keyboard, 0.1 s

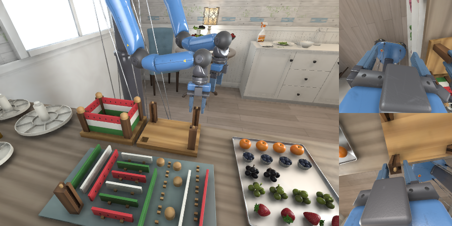R 121 413 621, -4 98 -19, -97 0 23, 42. L 240 373 790, 0 100 0, -55 0 -83, 94. Base. Camera 539, 0 57 82, 100 1 0

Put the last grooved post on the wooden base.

R> r2
